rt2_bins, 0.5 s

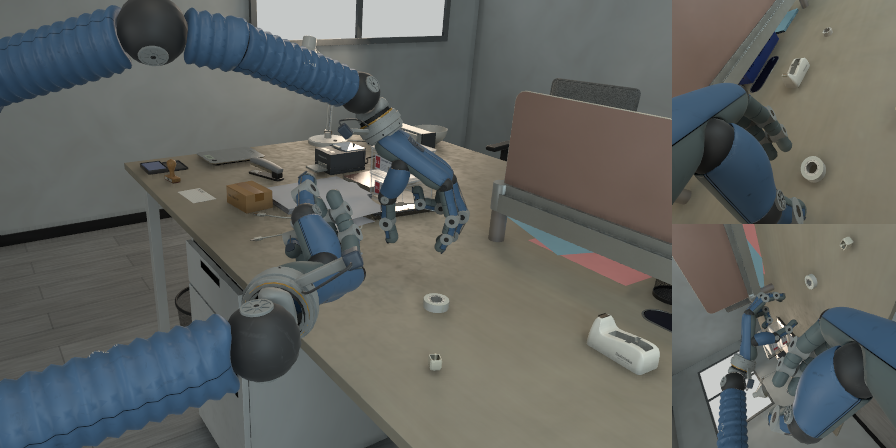R 755 253 334, -34 79 51, 35 61 -71, 30, tips 27 47 198, 41 102 199, 11 103 199, -19 64 107. L 879 594 149, -2 0 -100, -100 0 2, 76, tips 26 -24 198, 42 -126 199, 11 -126 199, -18 -64 106. Camera 968 -557 625, -21 91 -37, 97 23 2

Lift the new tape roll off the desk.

0 134 159 144 182 173 124 206 128 128 128 128 128 128 128 128 128 128 128 128 162 124 99 128 128 128 129 128 128 128 128 128 128 128 128 128 128 128 128
